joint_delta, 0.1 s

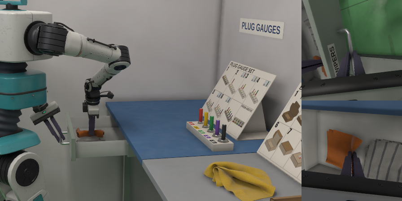R joints 77 9 -117 74 -105 44 -65, 505 20 736, 19 22 -96, -62 -73 -29, 4. L joints 66 39 -121 116 17 -48 -17, 368 84 723, 36 -31 -88, -68 56 -48, 12. Torso joints 394. Base. Camera -884 -1308 1350, 79 56 -23, 59 -81 3

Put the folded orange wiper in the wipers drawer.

R499500500498501500498532 L502503500505497498498488 B500500500
